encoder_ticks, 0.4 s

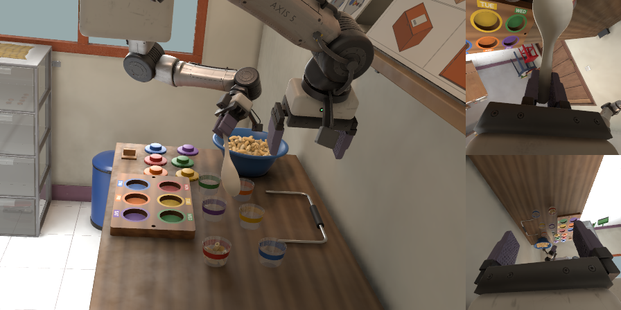R joints 46 113 -70 123 113 -60 -84, 255 -507 472, 2 31 -95, -100 7 0, 94. L joints 5 29 -31 105 81 -96 47, 288 119 248, -50 -63 -59, 32 -77 56, 18. Torso joints 630. Base. Camera -79 -1245 775, 26 88 -39, 96 -23 13
2572,3339,1252,3446,3332,1362,1096,94,2105,2373,1700,3247,2972,955,2586,18,630,0,0,2048

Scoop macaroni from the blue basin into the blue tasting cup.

2572,3339,1252,3446,3332,1362,1096,94,2078,2465,1786,3277,2996,963,2538,0,630,0,0,2048
